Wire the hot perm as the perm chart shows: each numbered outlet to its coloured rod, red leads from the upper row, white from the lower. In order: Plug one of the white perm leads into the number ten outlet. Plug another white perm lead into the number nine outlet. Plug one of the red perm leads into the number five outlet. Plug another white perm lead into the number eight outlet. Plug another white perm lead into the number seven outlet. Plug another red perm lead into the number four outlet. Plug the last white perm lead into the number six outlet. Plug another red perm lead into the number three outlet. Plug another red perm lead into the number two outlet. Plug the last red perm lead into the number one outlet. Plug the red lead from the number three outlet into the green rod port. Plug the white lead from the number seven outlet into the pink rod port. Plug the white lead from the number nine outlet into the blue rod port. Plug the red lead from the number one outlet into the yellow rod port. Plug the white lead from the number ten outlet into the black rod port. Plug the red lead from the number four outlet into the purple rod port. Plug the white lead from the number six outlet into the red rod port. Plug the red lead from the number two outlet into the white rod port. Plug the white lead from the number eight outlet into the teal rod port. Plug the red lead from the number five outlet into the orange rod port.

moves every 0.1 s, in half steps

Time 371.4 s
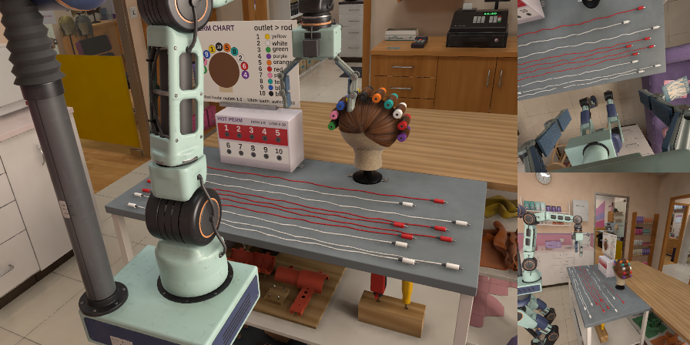C526 R530581500500600501592500461138e468514439

hold
B500501500
B501505499
B503510498
B505515498
B506519497
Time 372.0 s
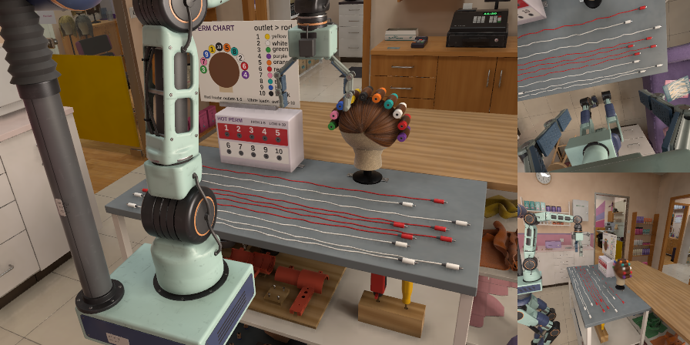C526 R527581502500600501592501461138e464514441

B506523496
B507527495
B509529495
B510532495
B510534495
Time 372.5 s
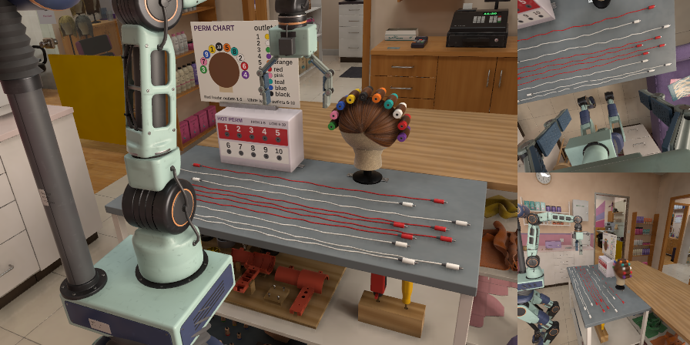C526 R516581511500600501591500459138e453514451

B510537494
B510537494
B511537494
B511537494
B510535494
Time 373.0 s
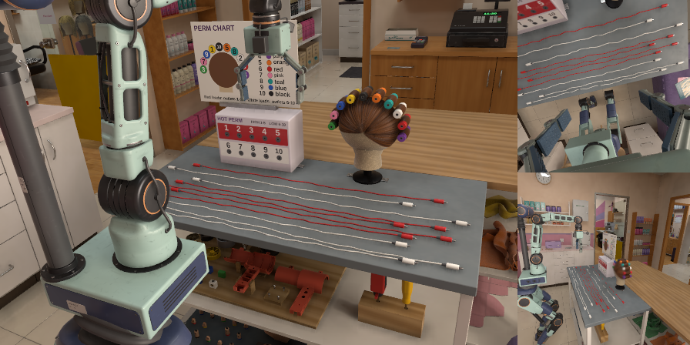C526 R502581523500600501590500457138e437514464

B510534494
B509530495
B508528495
B507525496
B506521497
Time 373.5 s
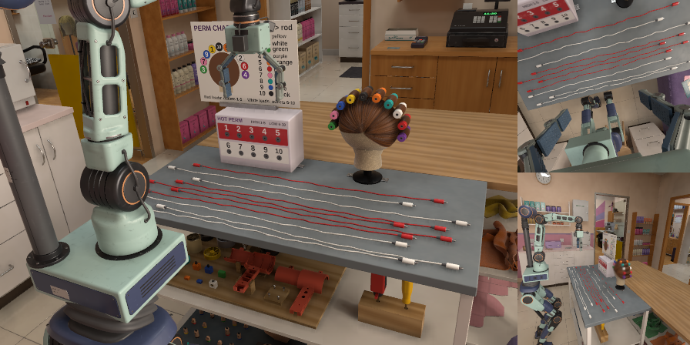C526 R490581532500600501590500456138e424514475

B505516497
B503512498
B502507499
hold
hold
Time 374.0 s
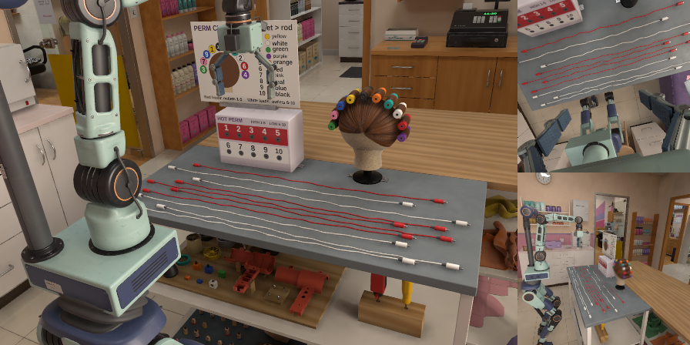C526 R486581536500600500589500455138e420514479

hold
hold
hold
R508514523500498500486
R516532550502494501472
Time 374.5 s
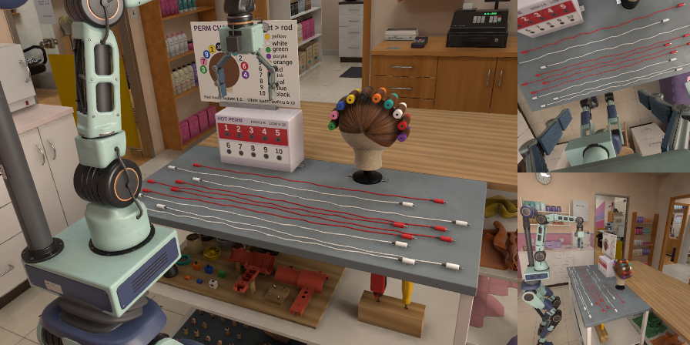C526 R488583539500600501590500456131e421514480

R510550573504482501500
R496558578504472501471
R474562576506466502500
R453564568508464502484
R434562555508464502500
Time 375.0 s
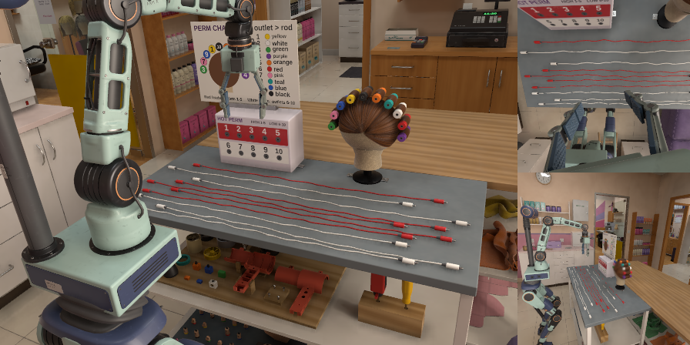C526 R482599559497600504598504483085e425517492

R422558546508466502478
R416554538508466502500
R412552528508464502479
R407550523508464502500
R404548518508464502478
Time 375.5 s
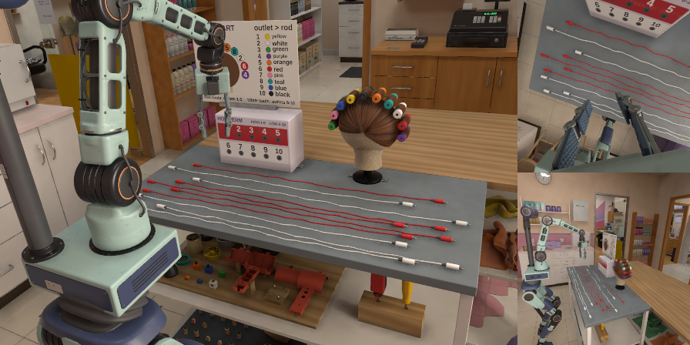C526 R458614567493599509598505517054e421516490

R406548512507466504500
R404548512505466503478
R404546510505466503500
R401546505507464504487
R402546503508464502500
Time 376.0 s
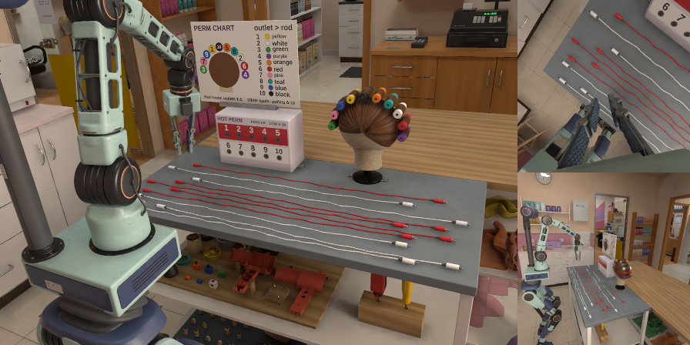C526 R434626570488599511589506546023e418515490

R402546503508464502500
R402548501505464503500
R405550498505466503500
R408550496507466504500
R408554496507466504500
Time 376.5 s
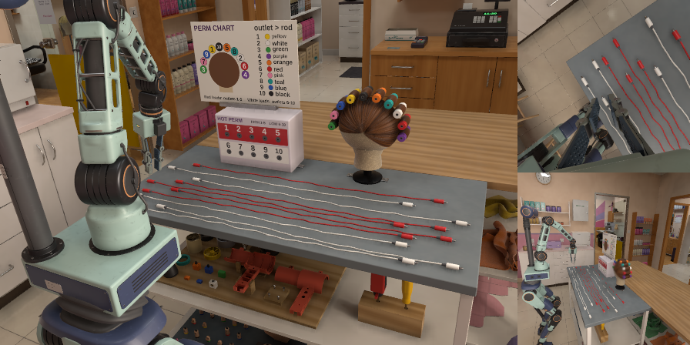C526 R405641570482598512566503575022e415516494

R412558495505466503500
R419560495505466503500
R435558495505472503500
R452556495505478503500
R472546497503486503500
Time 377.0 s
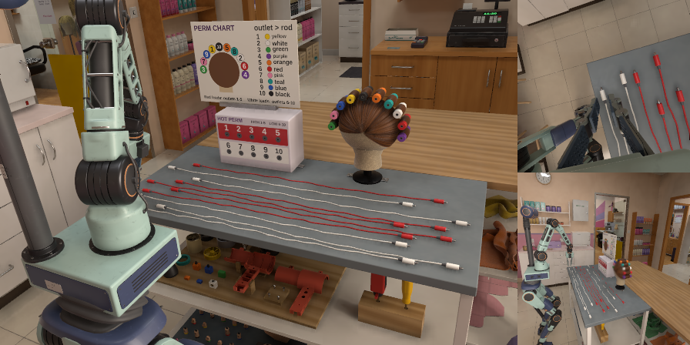C526 R387657569477597511544501590022e414521507

R488534499
R496516501
R500504500
hold
hold
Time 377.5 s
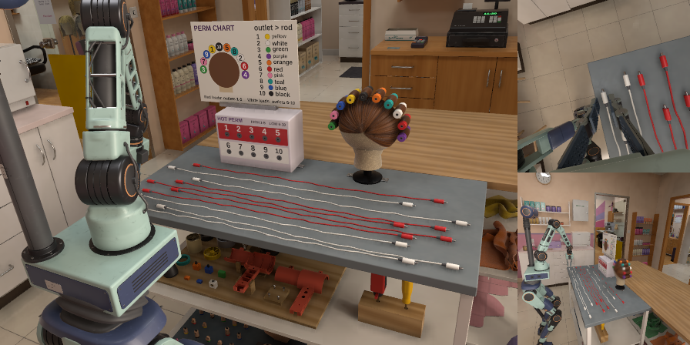C526 R386661569476597511543500590022e414523510

hold
R500502500
R502506499
R502510499500502500500
R502510499
R502510499
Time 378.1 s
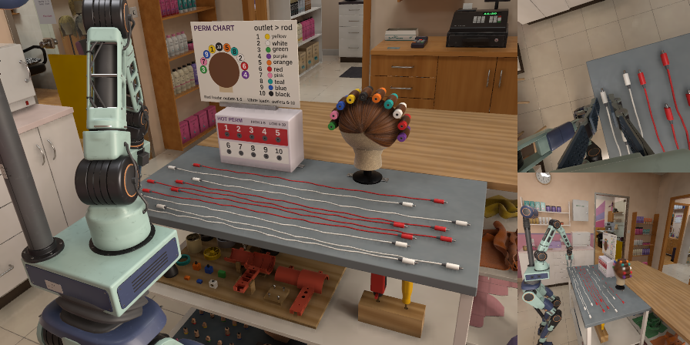C526 R387663569477597511544500590022e415524512

R501510498
R500510500
R500508500
R500508500
R500510500
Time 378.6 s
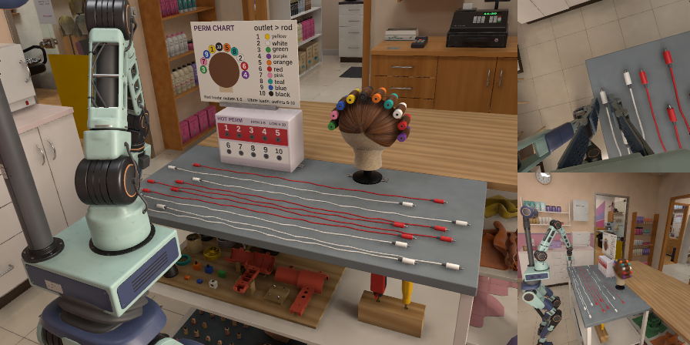C526 R387665568477597511544500590022e415525514

R500510500
R500510500
R500510500
R500510500
R500510500
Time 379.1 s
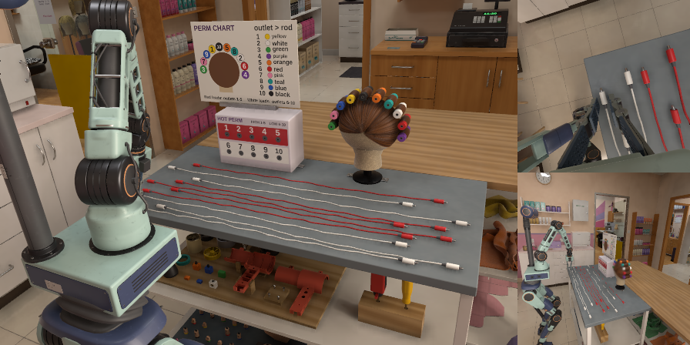C526 R387668569477597511544500590022e416526516

R500510500
R500510500
R500510500
R500510500
R500510500
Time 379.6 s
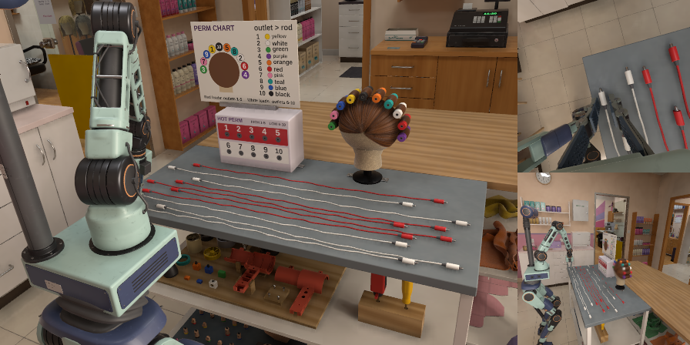C526 R387670569477597511544500590022e416527518

R500500500
hold
hold
hold
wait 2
R501502498500502500500
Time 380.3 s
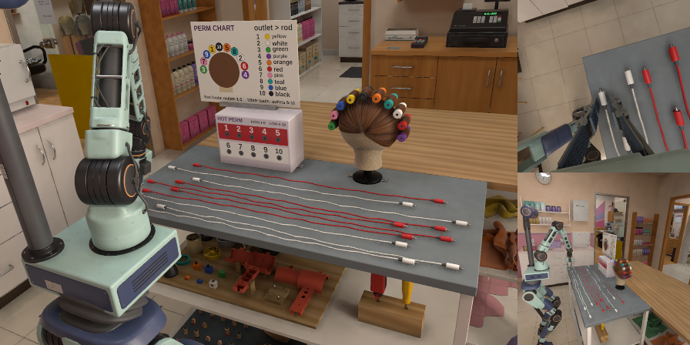C526 R387670569477597511544500590022e416527518

R501504498500502500478
hold
R501504498500500500500
hold
hold
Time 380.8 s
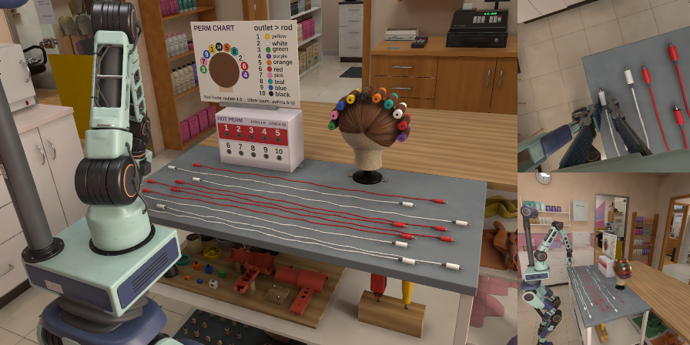C526 R387670569477597512545500589012e417527518

hold
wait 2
R506476502500506500500
R518450503500514500500
R539440508500524500500
R559448513498532499500
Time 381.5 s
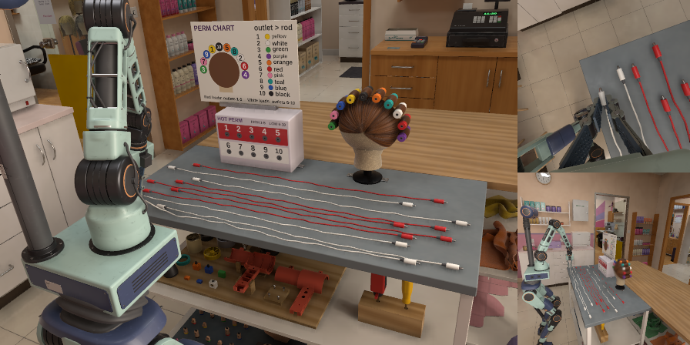C526 R391662569478596515554499584011e416523510

R575460516498536499500
R582472518500536500500
R586482519501536498500
R586490519501536498500
R587494517500538500500
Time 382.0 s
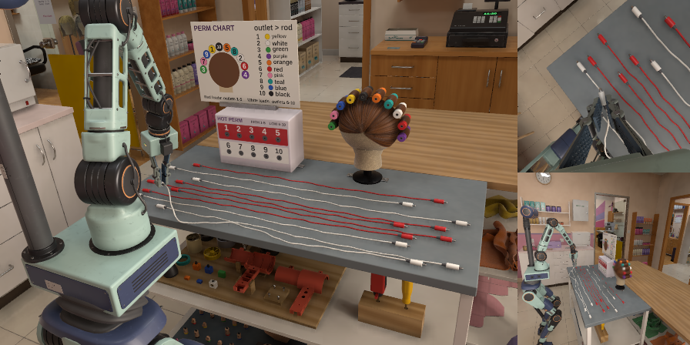C526 R411654573483596520577500564011e419520503

R587498517500538500500
R586502519501536498500
R586504519501536498500
R587506517501538498500
R587506517500538500500
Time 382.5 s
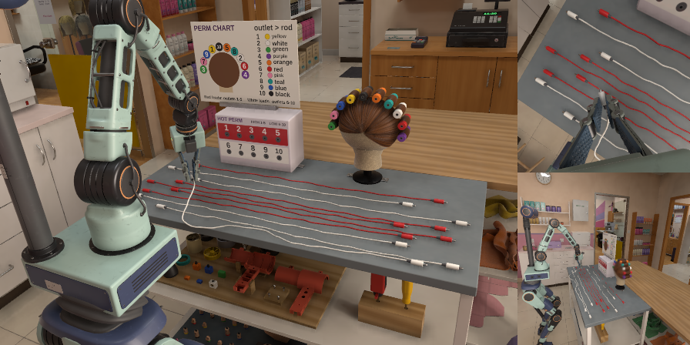C526 R437654578492596525596500529011e423522506

R587508517500538500500
R587510517501536498500
R587512517501536498500
R587512517501538498500
R584514518500538500500
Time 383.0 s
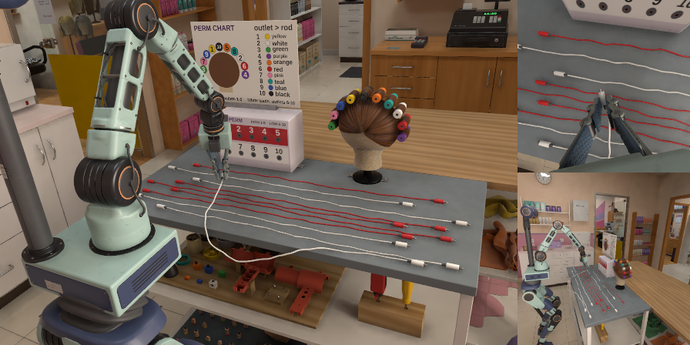C526 R459657583500596526600500498011e429527514

R584514518500536500500e511526538
R585514516501536498500
R579514515501534498500
R573514513501532498500
R563512512501526498500
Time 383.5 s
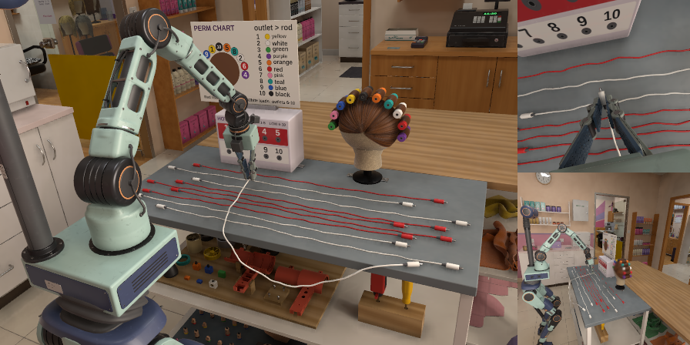C526 R484661587510597524592500462011e433535524

R545508508501516498500
R532504504501508498500
R515502504
hold
hold
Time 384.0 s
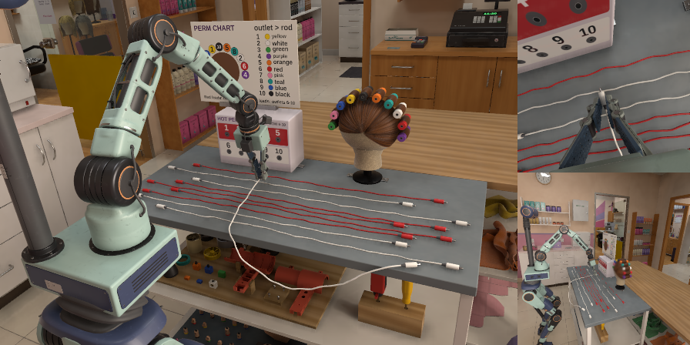C526 R491662589512596523589500455011e435538527

hold
hold
hold
hold
hold
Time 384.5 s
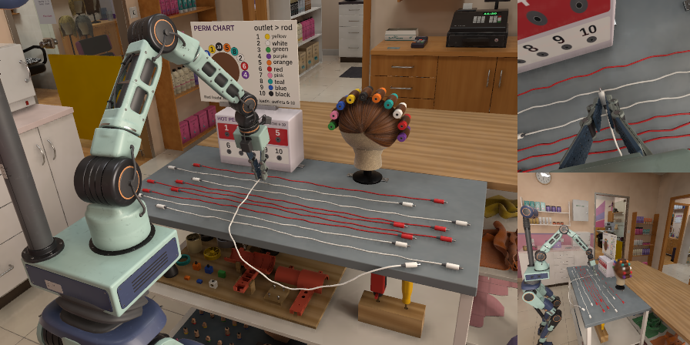C526 R491662589512596524589500455011e435538527

R513490514
R527482532
R534480544499500502500
R537482549
R533488548
